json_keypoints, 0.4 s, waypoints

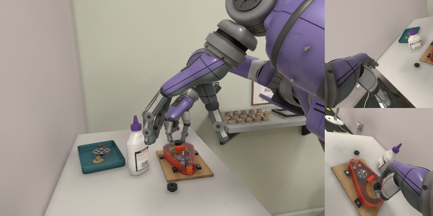R 460 -86 960, 0 0 -100, 85 53 0, 13, tips 13 28 124, 15 67 125, 7 45 63, -10 43 56. L 458 285 1108, 0 0 -100, -98 20 0, 96, tips 15 12 123, 21 -106 124, 4 -106 125, -13 -107 122. Base. Camera 491 721 1261, 1 -97 -23, -100 0 -5
{"right": {"points": [460.0, -85.9, 1079.6, 445.7, -94.3, 959.7, 473.4, -76.9, 959.6], "thumb": [13.3, 28.0, 124.3], "index": [15.5, 67.0, 124.7], "middle": [6.8, 44.5, 63.2], "ring": [-9.9, 42.7, 55.8]}, "left": {"points": [458.2, 285.0, 1228.0, 401.2, 296.4, 1108.1, 515.0, 273.6, 1108.0], "thumb": [15.0, 12.0, 123.1], "index": [21.1, -105.7, 124.2], "middle": [4.0, -106.2, 125.3], "ring": [-12.6, -106.9, 121.5]}, "base": [0.0, 0.0, 0.000]}

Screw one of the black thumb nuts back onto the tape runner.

{"right": {"points": [443.3, -80.8, 1079.3, 427.8, -89.9, 959.3, 457.8, -71.4, 959.2], "thumb": [13.3, 26.0, 124.3], "index": [15.5, 66.7, 124.7], "middle": [6.9, 44.6, 63.2], "ring": [-9.9, 41.9, 56.4]}, "left": {"points": [458.1, 285.4, 1228.2, 401.1, 296.9, 1108.3, 514.9, 274.1, 1108.1]}, "base": [-0.1, -0.1, 0.000]}
